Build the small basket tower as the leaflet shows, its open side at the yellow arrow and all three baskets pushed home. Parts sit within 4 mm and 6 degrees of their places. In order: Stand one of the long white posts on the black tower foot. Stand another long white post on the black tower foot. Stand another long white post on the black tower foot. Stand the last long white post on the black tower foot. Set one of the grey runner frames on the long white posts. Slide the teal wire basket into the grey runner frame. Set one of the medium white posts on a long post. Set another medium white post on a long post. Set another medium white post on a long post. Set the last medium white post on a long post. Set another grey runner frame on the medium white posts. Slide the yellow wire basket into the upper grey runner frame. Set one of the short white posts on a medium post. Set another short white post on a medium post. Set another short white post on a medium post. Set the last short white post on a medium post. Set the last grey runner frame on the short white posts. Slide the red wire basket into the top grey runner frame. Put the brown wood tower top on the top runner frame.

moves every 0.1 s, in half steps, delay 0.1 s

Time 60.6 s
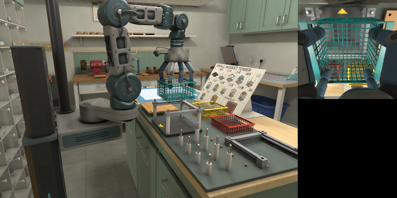C515 R529539477500600500546500589119t500431658i567500658m500568658r432500658e468469441

R492528478i541500487m500536489r465500490
R498524494t500470492i542500486m500537488r464500489
R500514500t500469491i543500485m500538488r463500489
Rt500468491i544500484m500539487r462500488
Rt500467491i545500484m500540487r461500488
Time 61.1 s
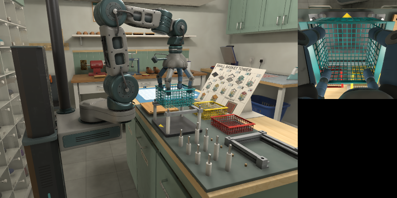C515 R528544473500600500547500588119t500431658i567500658m500568658r431500658e465470438

Rt500467490i546500483m500541486
Rt500466490i547500483m500542486r460500487
Rt500465489i549500482m500543485r459500486
Ri550500481m500544484r458500486
Rt500464489m500545484r457500486
Rm500546483r456500485
Rm500547483
Rt500463489m500548482r455500484
R501502502m500549481r454500483
R501508502r453500483
R501516502t500463488r453500482
R500526500r452500482
R500536500m500550481r452500481
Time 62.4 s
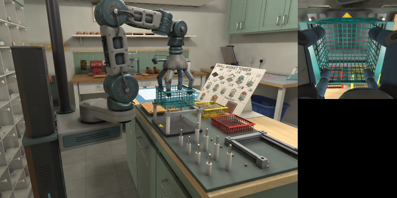C515 R528546473500600500547500588119t500430658i567500658m500568658r431500658e466469438

R500546500r451500481
R500554500
R499554498
R500548500
R500536500
